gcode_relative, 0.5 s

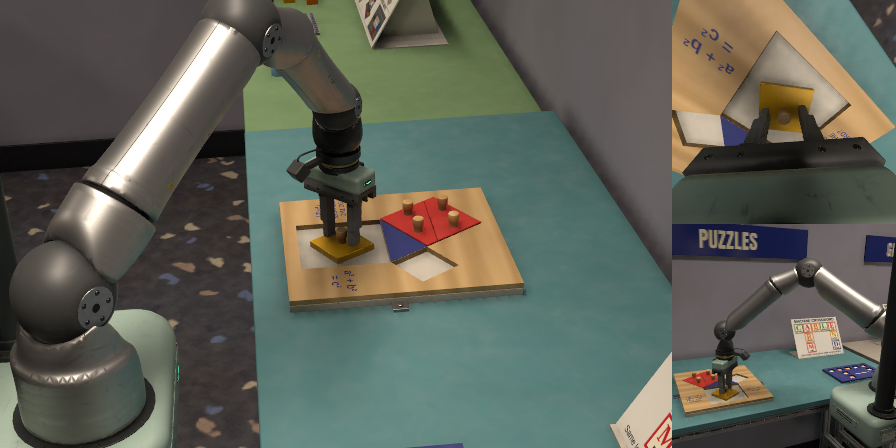R 390 490 29, 0 0 -100, -71 71 0, 40. Base. Camera 264 -1077 913, 7 87 -48, 99 -9 -3

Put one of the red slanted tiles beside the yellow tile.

G91 G1 X21.6 Y3.5 Z35.8
